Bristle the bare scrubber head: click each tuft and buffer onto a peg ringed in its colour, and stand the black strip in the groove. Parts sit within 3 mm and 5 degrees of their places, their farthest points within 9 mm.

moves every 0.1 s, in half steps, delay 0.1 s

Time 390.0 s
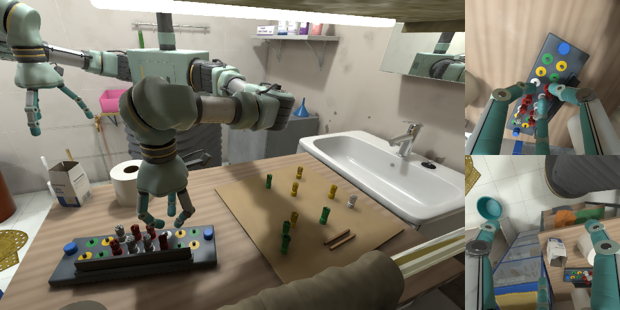C528 R377551392500600500592500461142t500418647i571541647m429541647e324506436 L475582332500600500591500458024t500520646i518490646m483490646e531533378

L632496518t500501500
L633496521
L631496524
L632498527
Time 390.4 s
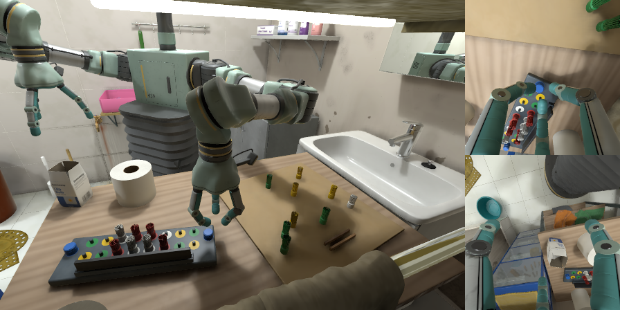C528 R377551392500600500592500461142t500418647i571541647m429541647e324506436 L499582335500600500591500458026t500521646i518489646m482489647e547532390

L631496529
L631496533
L629496537
L628498539
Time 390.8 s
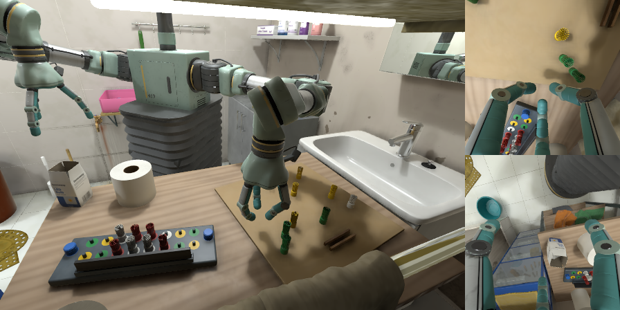C528 R377551392500600500592500461142t500418647i571541647m429541647e324506436 L523582340500600500591500457026t500521646i518489646m482489647e559531403

L627498540
L627496545
L626496547
L625496550
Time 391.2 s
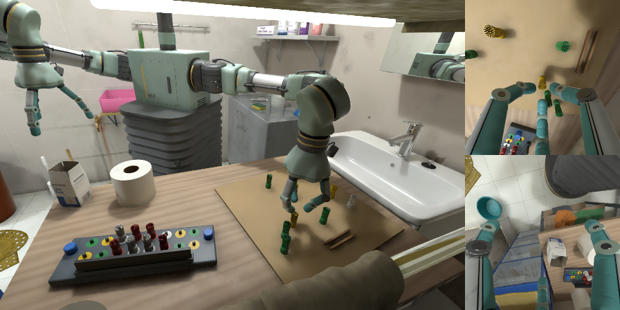C528 R377551392500600500592500461142t500418647i571541647m429541647e324506436 L546582347500600500591500458026t500521646i518489646m482489647e567529416

L624496552
L623496554
L621498553
L608502548
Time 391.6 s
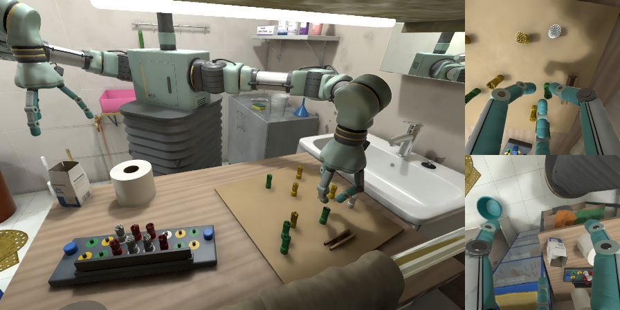C528 R377551392500600500592500461142t500418647i571541647m429541647e324506436 L569582356500600500591500457026t500521646i518489646m482489647e572527428

L589504541
L559506529
L536506518
L515504510
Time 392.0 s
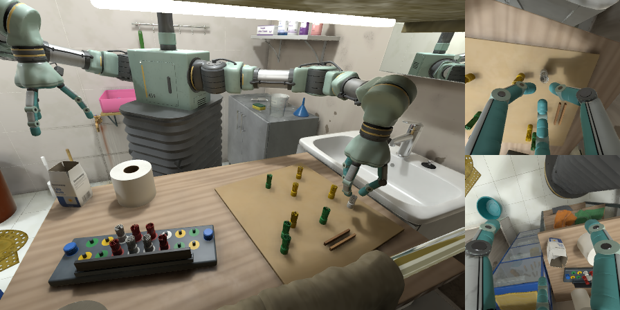C528 R377551392500600500592500461142t500418647i571541647m429541647e324506436 L584583362500600500591500457026t500521646i518489646m482489647e573526433

L505500504
hold
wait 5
L498500504
L498508504
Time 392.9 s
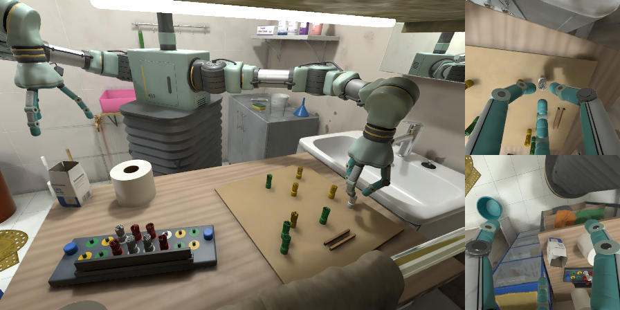C528 R377551392500600500592500461142t500418647i571541647m429541647e324506436 L586584363500600500591500458026t500521646i518489646m482489647e573526433

L500516504
L501524503
L499524502t500496500i497502500m505503500
L499520502
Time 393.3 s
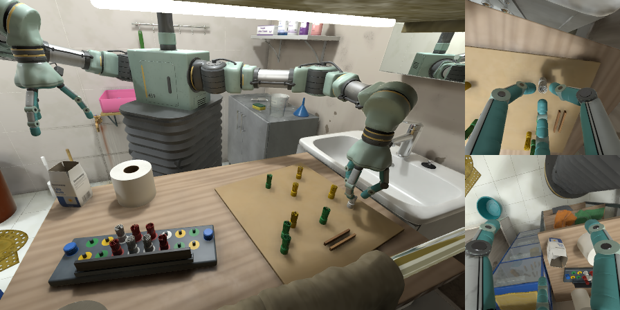C528 R377551392500600500592500461142t500418647i571541647m429541647e324506436 L586588363500600500591500458026t500521646i518489646m482489647e573526433

L498512504t500496500i497502500
Lt500496500i497502500m505503499
Lt500496500i497502500m505503499
Lt500496500i496502500m504503500
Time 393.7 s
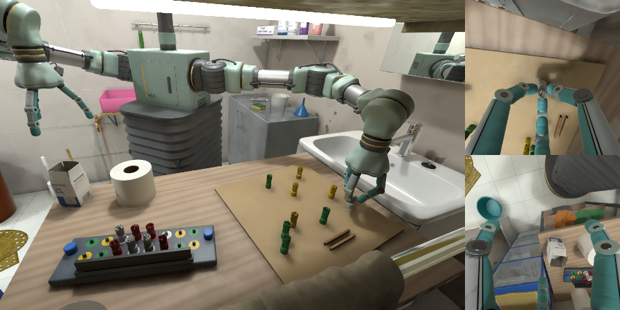C528 R377552392500600500592500461142t500418647i571541647m429541647e324506436 L586590363500600500591500458015t500516646i514492646m488493647e573526433

Lt500499500i500500501m501500500
Lt500491496i489507494m512507493
L499492502t500482489i478513484m523513483
L499484502t500476484i471517476m529517475
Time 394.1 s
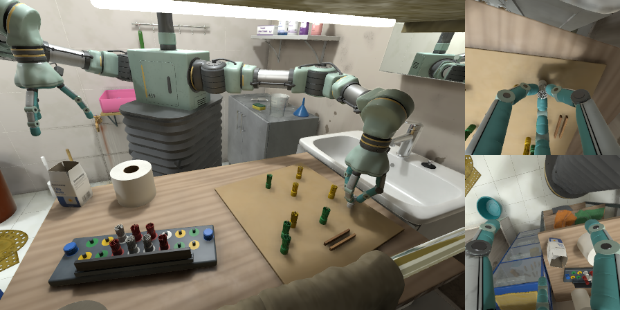C528 R377552392500600500592500461142t500418647i571541647m429541647e324506436 L586590363500600500591500458011t500514646i513493646m489494646e573526433

L493466501t500482489i478513484m522513483
L485448499t500485492i480511487m520512486
L465434494500498500500
L437432487
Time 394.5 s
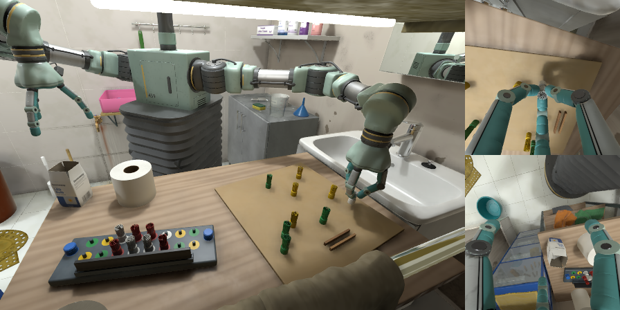C528 R377551392500600500592500461142t500418647i571541647m429541647e324506436 L584584363500600500591500458010t500513646i512493645m490494646e573525433

L410442480500498500500
L387460476500498500500
L377478473500496500500
L375490472
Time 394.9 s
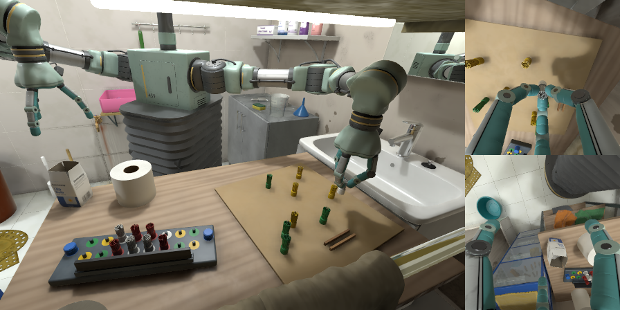C528 R377552392500600500592500461142t500418647i571541647m429541647e324506436 L568575359500600500591500459010t500513646i512493645m490494646e572525428

L375496472502496501500
L375498472
L373498473
L374496471499498502500
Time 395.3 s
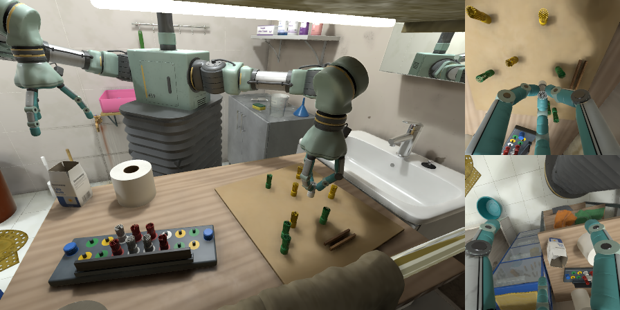C528 R377552392500600500592500461142t500418647i571541647m429541647e324506436 L546575353501600501592500461010t500513646i512493645m490494646e568528417

L374496471499496502500e458516422
L375496472e450514420
L375496474500496500500e444512419
L375498474e440512419
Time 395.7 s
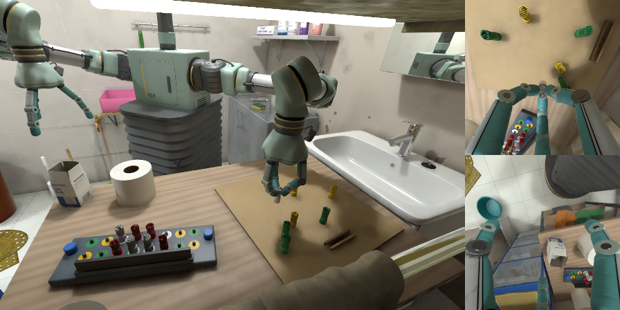C528 R377551392500600500592500461142t500418647i571541647m429541647e324506436 L523575348500600500593500463010t500513646i512493645m490494646e559531404

L375498472
L375496472499498502500
L374496471499496502500
L375496474
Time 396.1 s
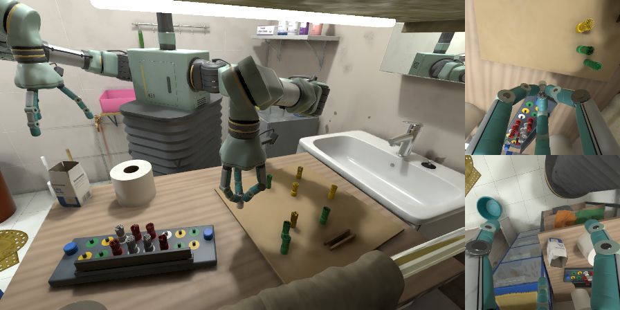C528 R377552392500600500592500461142t500418647i571541647m429541647e324506436 L501575342500600500593500464010t500513646i512493645m490494646e547532390

L375498472500496500500
L375498472
L383500476e404498442
L399502479497498501500e416496454
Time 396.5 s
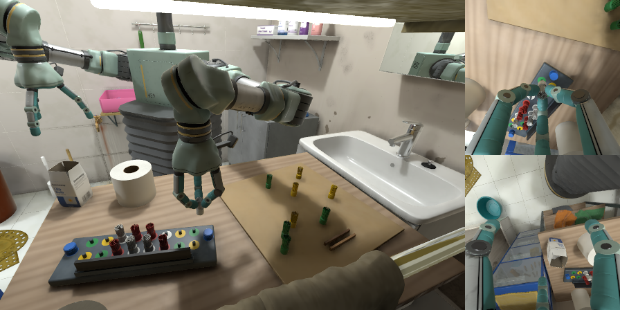C528 R377552392500600500592500461142t500418647i571541647m429541647e324506436 L478575337500600501594500466010t500513646i512493645m490494646e530533378

L425502485
L452506490
L473506496
L489504499500500500500
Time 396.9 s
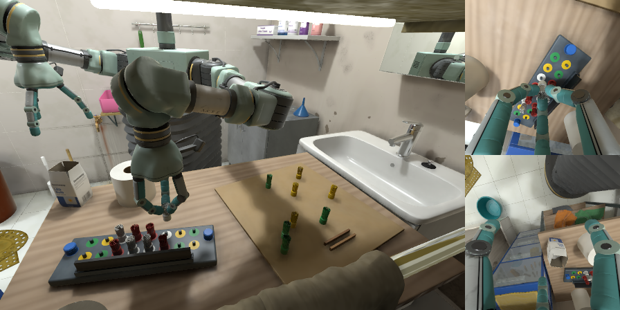C528 R377552392500600500592500461142t500418647i571541647m429541647e324506436 L465576334500600500594500467010t500513646i512493645m490494646e521533374

hold
hold
hold
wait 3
L501504503t500484491i481512487m519512487
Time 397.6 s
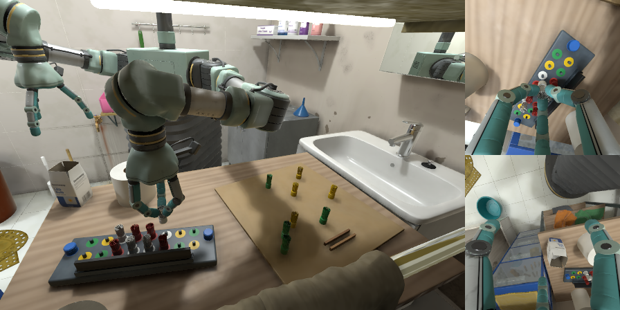C528 R377551392500600500592500461142t500418647i571541647m429541647e324506436 L465577333500600500594500467010t500513646i512493645m490494646e521533373

L501514503
L501524503
L498528504
L498526504
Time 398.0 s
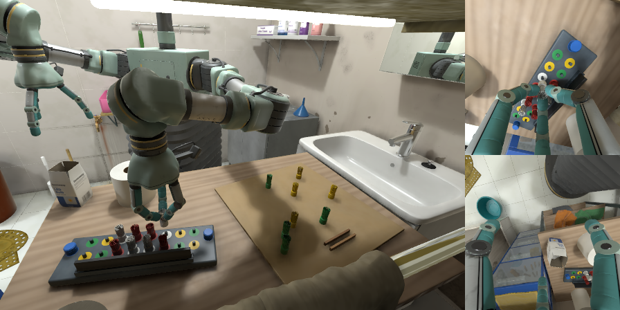C528 R377551392500600500592500461142t500418647i571541647m429541647e324506436 L465581333500600500594500467010t500513646i512493645m490494646e521536374

L498524504
L498520504
L499516502
L499514502
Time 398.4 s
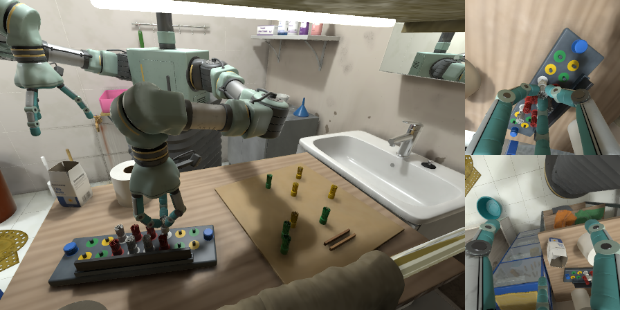C528 R377551392500600500592500461142t500418647i571541647m429541647e324506436 L465585333500600500594500467010t500513646i512493645m490494646e521538374

L499516502
L500518504
L500518504
hold
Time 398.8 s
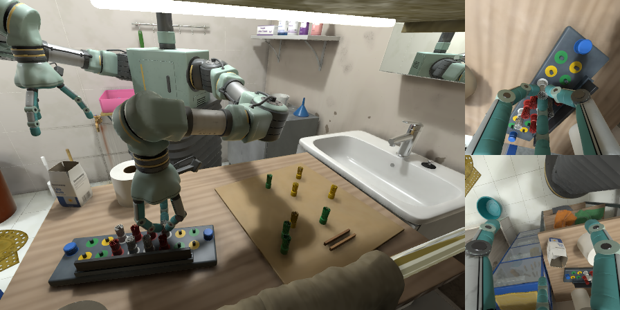C528 R377551392500600500592500461142t500418647i571541647m429541647e324506436 L465588333500600500594500467010t500513646i512493645m490494646e521540374

Lt500481489i478513484m522513484
Lt500479488i475514482m525514482
Lt500477486i473516479m527516479
hold
Lm528516477
L499500502
L499494502
L499492502
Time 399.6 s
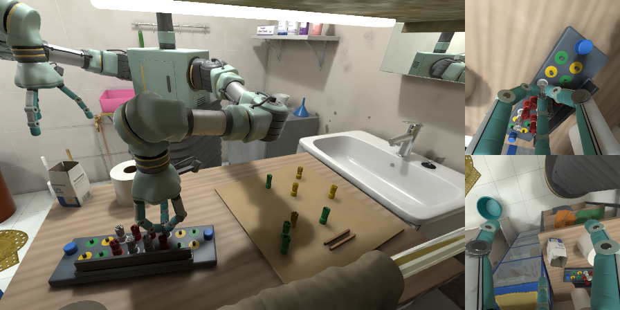C528 R377552392500600500592500461142t500418647i571541647m429541647e324506436 L465588333500600500594500467009t500513645i512493645m490494645e521540374

hold
Lt500483490i478512485m522513484
Lt500482490i478513484m523513483
Lt500480488i475514481m525515480
Lt500483491i479512486m521512485
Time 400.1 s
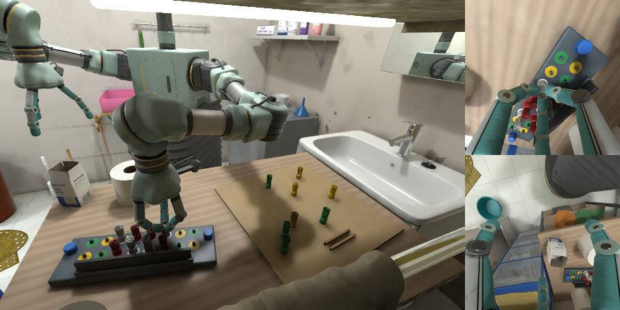C528 R377551392500600500592500461142t500418647i571541647m429541647e324506436 L465588333500600500594500467009t500513645i512493645m490494645e521540374

L500496504t500494497i492504496m508504496
L501498503t500501500i501500500m499500500
Lt500502500i502499500m498499500
L499496502t500503500i502499500m498499500
L498488504
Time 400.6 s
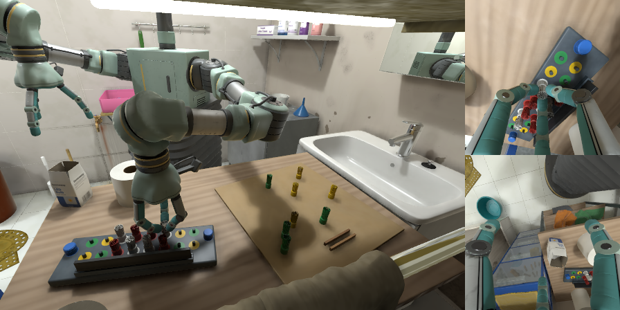C528 R377551392500600500592500461142t500418647i571541647m429541647e324506436 L465588333500600500594500467015t500515646i514492646m488493646e521540374

L501478503
L517468506500502500500
L539464510500504500500m498499500
L569468514500510500500
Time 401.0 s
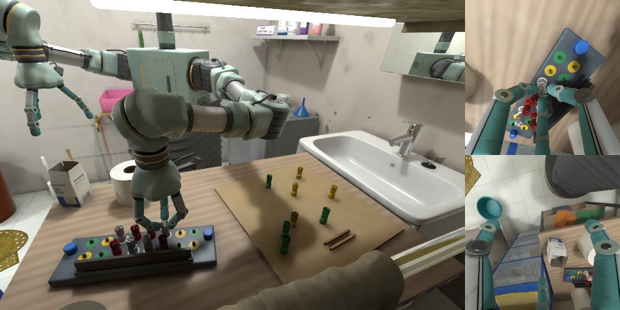C528 R377552392500600500592500461142t500418647i571541647m429541647e324506436 L466584334500600500594500467017t500517646i515491646m487492646e524537375

L592478516500512500500t500502500i502499500m496498500
L609488518500514500500t500503500i503498500
L616492519500514500500m497498500
L616496519501514498500t500502501i502499501
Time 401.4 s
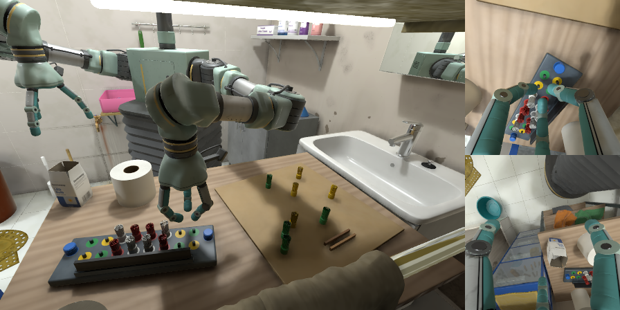C528 R377551392500600500592500461142t500418647i571541647m429541647e324506436 L483581336500600500592500460022t500519646i516490646m483490646e538534383

L615496521501514498500
L615496521500514500500
L615496521500514500500
L617496520500514500500
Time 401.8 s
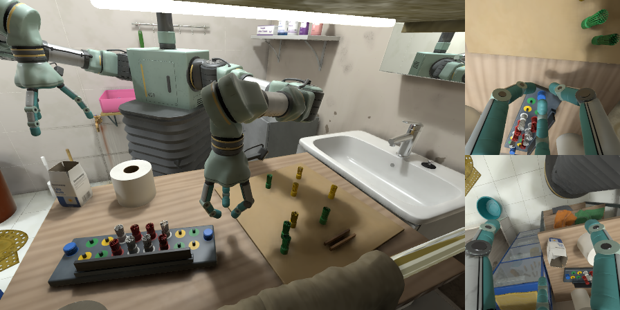C528 R377552392500600500592500461142t500418647i571541647m429541647e324506436 L504581339500600500588500452026t500521647i518490647m482490646e551532394

L616498519500514500500
L617498520498514499500
L613500520499514497500
L600500518499512497500
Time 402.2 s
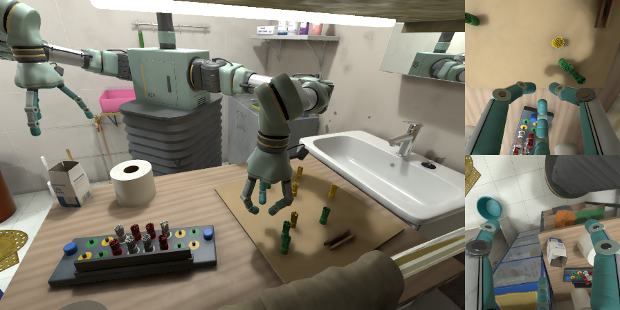C528 R377551392500600500592500461142t500418647i571541647m429541647e324506436 L525581342499600500583500444026t500521647i518490647m482489646e560530405

L581504516501510498500
L555506511
L534508508500502500500
hold
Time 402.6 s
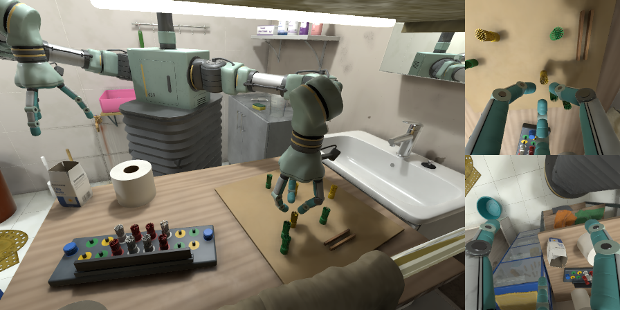C528 R377551392500600500592500461142t500418647i571541647m429541647e324506436 L539582345500600500580500440026t500521647i518490647m482489646e564529411

hold
hold
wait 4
L498500504
L496508503
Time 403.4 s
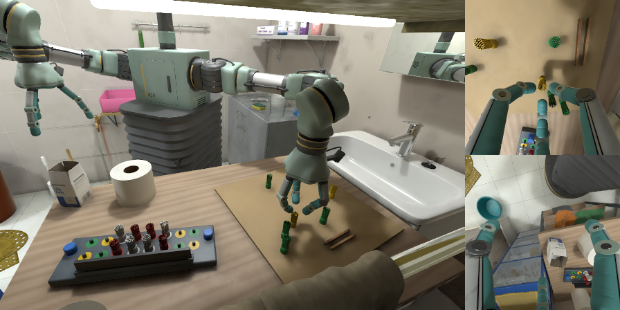C528 R377551392500600500592500461142t500418647i571541647m429541647e324506436 L540583345500600500580500440026t500521647i518490647m482489646e564529411

L496518503
L497524501
L499524502t500495500i495503500m503502501
L499520502
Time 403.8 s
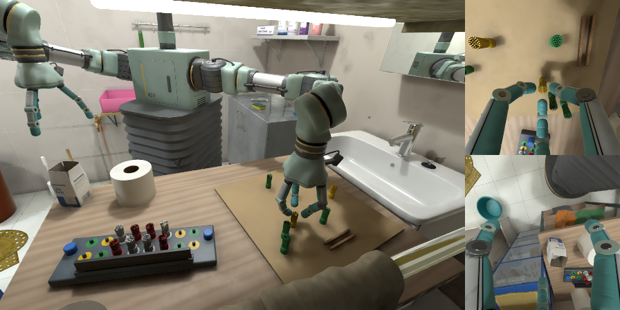C528 R377551392500600500592500461142t500418647i571541647m429541647e324506436 L540587345500600500580500440025t500521647i518490647m482490646e564530411

L498514504t500494500i495503500m504502500
Lt500495500i495503500m505503500
Lt500495500i495503500m505503500
Lt500500499i499501500m503502500
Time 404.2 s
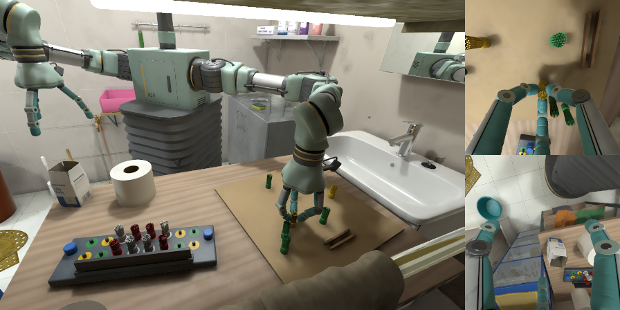C528 R377551392500600500592500461142t500418647i571541647m429541647e324506436 L540589345500600500580500440014t500514647i512493647m486492647e564530411

Lt500490495i488507493m512507493
Lt500481489i477514483m523513483
L499492502t500480489i476514482m524514483
L499482502t500482490i477512484m521512485
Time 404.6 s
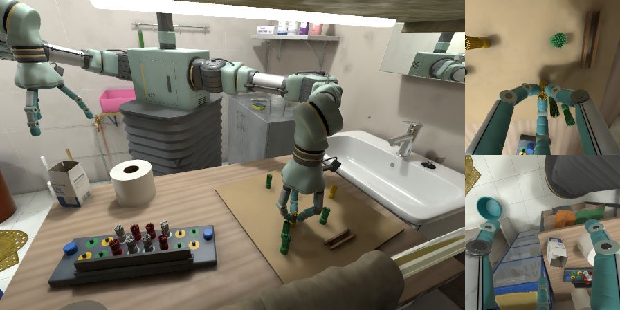C528 R377552392500600500592500461142t500418647i571541647m429541647e324506436 L540590345500600500580500440010t500513646i511494647m488493646e564530411

L495464502
L487446500
L462432495m520513486
L435428488
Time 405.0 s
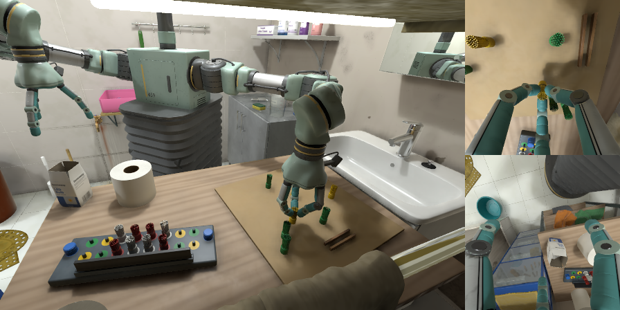C528 R377551392500600500592500461142t500418647i571541647m429541647e324506436 L539583344500600500580500440010t500513646i511494647m488493646e563530410

L405440480
L385458475
L375478474
L372488475
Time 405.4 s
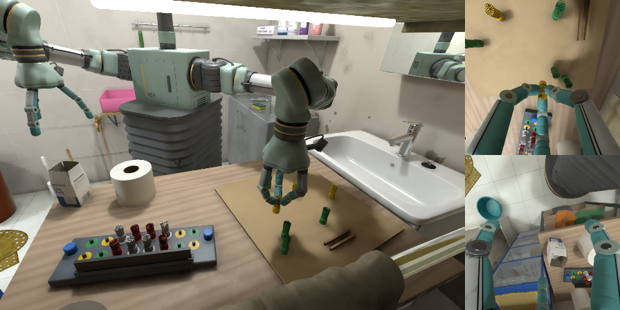C528 R377552392500600500592500461142t500418647i571541647m429541647e324506436 L522574341500600500580500440010t500513646i511494647m488493646e555530399

L372494475
L370496474
L370498474
L370498474
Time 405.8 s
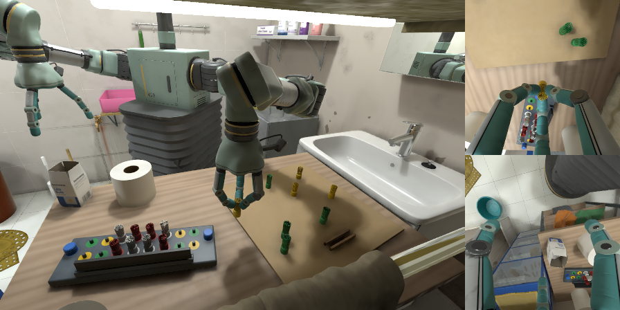C528 R377552392500600500592500461142t500418647i571541647m429541647e324506436 L499573335500600500580500440010t500513646i511494647m488493646e542531386

L370496474
L370496474
L370496474e393490445
L372498475
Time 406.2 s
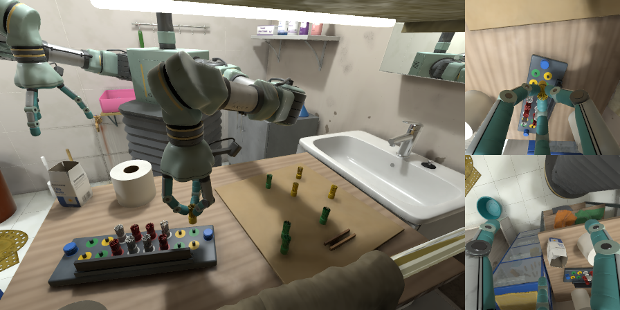C528 R377552392500600500592500461142t500418647i571541647m429541647e324506436 L476573330500600500580500440010t500513646i511494647m488493646e524531375

L370496474
L370496474
L370496474
L372498475
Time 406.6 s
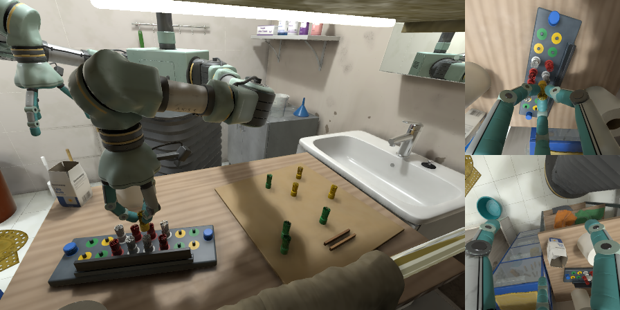C528 R377551392500600500592500461142t500418647i571541647m429541647e324506436 L452573325500600501580500440010t500513646i511494647m488493646e503529368

Re500502500 L382504478i477511484e370488487
L398510481e381488493
L425514485
L454516493
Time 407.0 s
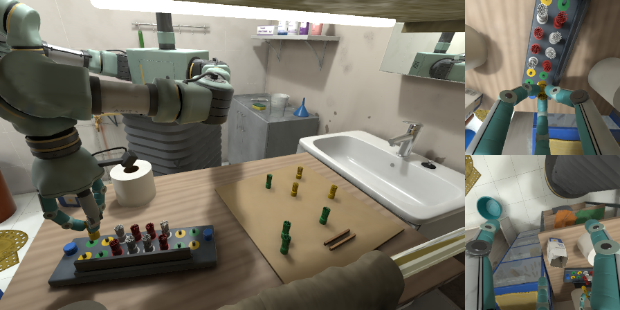C528 R377552392500600500592500461142t500418647i571541647m429541647e324505436 L432575320501600501580500440010t500513646i511494646m488493646e482527366

L480516499
hold
hold
L501496503
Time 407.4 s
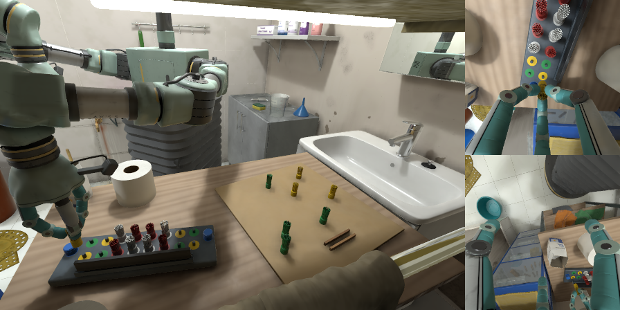C528 R377552392500600500592500461142t500418647i571541647m429541647e324505436 L428578319500600500580500440010t500513646i511494646m488493646e480528366

hold
hold
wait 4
L503508504i477510485
L505520503
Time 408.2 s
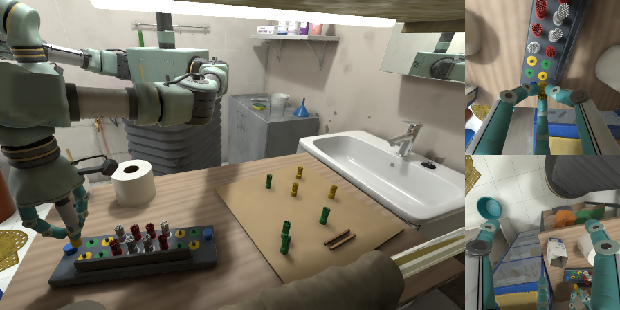C528 R377551392500600500592500461142t500418647i571541647m429541647e324505436 L428578319500600500580500440010t500513646i511494646m488493646e480528366

L505530503
L505530503
L503524504
L501518503
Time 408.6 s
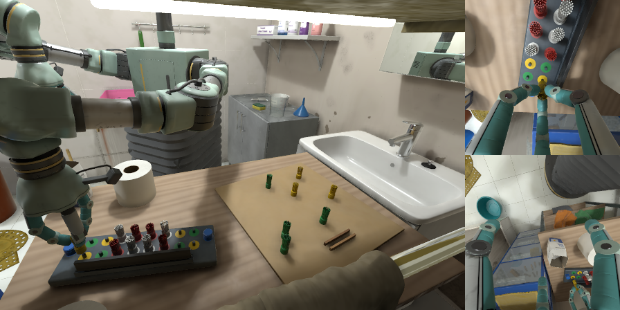C528 R377552392500600500592500461142t500418647i571541647m429541647e324505436 L428583319500600500580500440010t500512646i511494646m488493646e481532366

L500516504
L500518504
L501518503
L501518503
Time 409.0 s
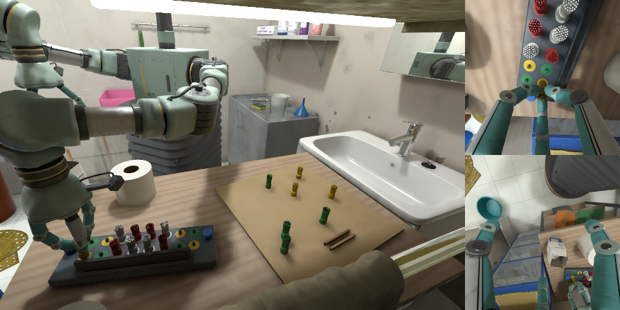C528 R377552392500600500592500461142t500418647i571541647m429541647e324505436 L428587319500600500580500440010t500512646i511494646m488493646e481534366

L501512503
Lt500480488i475512482m523514484
Lt500478486i472514479m525516481
Lt500476485i470516476m528517478
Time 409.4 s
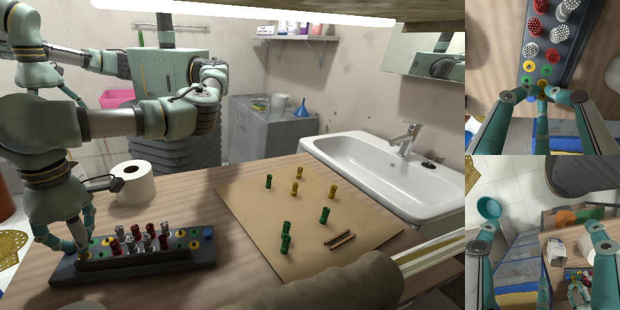C528 R377551392500600500592500461142t500418647i571541647m429541647e324505436 L428587319500600500580500440009t500512645i510493646m488493646e481534366

hold
hold
L501514503
L501520503
L503524504
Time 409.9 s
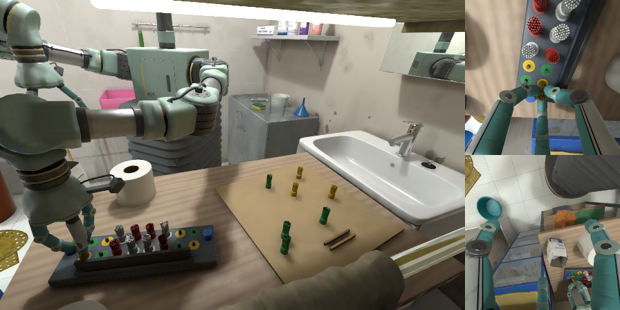C528 R377551392500600500592500461142t500418647i571541647m429541647e324505436 L428587319500600500580500440009t500512645i510493646m488493646e481535366

L503526504
Lt500477486i471517477m529517477
L501526503
hold
hold
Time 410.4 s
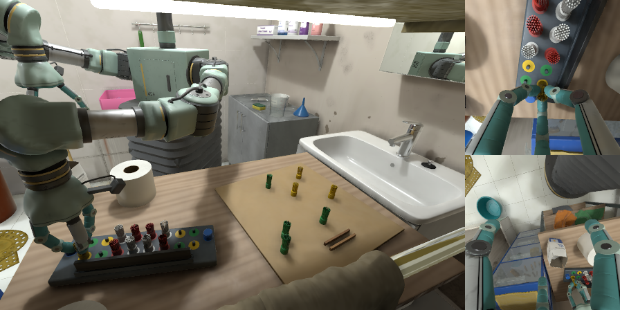C528 R377551393500600500592500461142t500418647i571541647m429541647e324505436 L428587319500600499580500440009t500512645i511494646m488493646e481535366

L503524504
L503514504
L503504504
L501498503
L501494503
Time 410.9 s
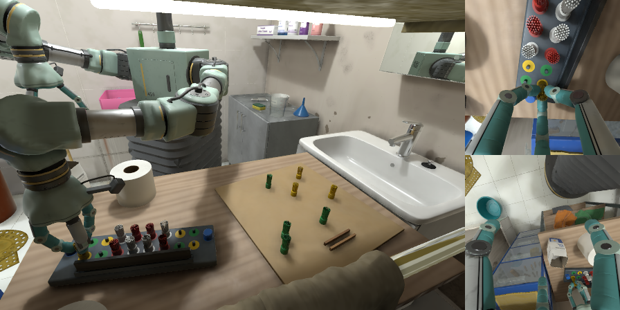C528 R377552392500600500592500461142t500418647i571541647m429541647e324505436 L428587319500600500580500440009t500512646i511494646m488493646e481534366

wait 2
Lt500482489i477513483m523513484
Lt500494497i491505496m508505496
L501498503t500501500i501500500m499500500
Lt500502500i502499500m499499500
L501496503t500503500i502499500m498499500
